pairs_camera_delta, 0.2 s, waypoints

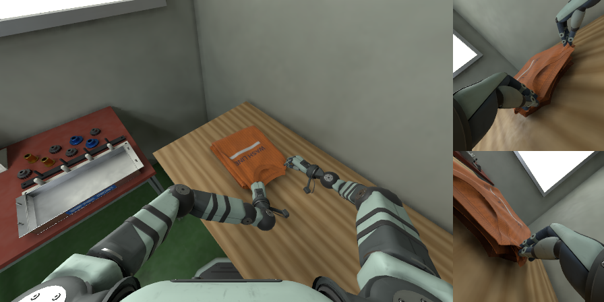R 302 69 837, -35 15 92, -51 -86 -5, 0, tips 13 35 106, 19 44 106, 2 41 106, -11 39 102. L 148 173 756, 10 22 97, 12 97 -23, 0, tips 12 -33 106, 18 -42 106, 3 -44 107, -10 -39 102. Base. Head 0 52. Camera 765, 0 -61 -79

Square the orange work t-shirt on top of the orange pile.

R: position x=+3 y=+2 z=-3 rotation rx=-4.6 ry=+2.7 rz=-2.1 grip=+22 thumb thumb_x=+0 thumb_y=-17 thumb_z=-1 index index_x=+0 index_y=+20 index_z=+1 middle middle_x=+1 middle_y=+20 middle_z=+0 ring ring_x=-1 ring_y=+26 ring_z=+2 | L: position x=+1 y=+3 z=-4 rotation rx=-4.6 ry=+0.4 rz=-0.3 grip=+24 thumb thumb_x=+1 thumb_y=+16 thumb_z=-1 index index_x=+0 index_y=-20 index_z=+0 middle middle_x=+0 middle_y=-21 middle_z=+0 ring ring_x=-1 ring_y=-21 ring_z=+1 | base forward=+0 left=+0 turn_left=+0.0 | head pan=+0.1 tilt=+0.1
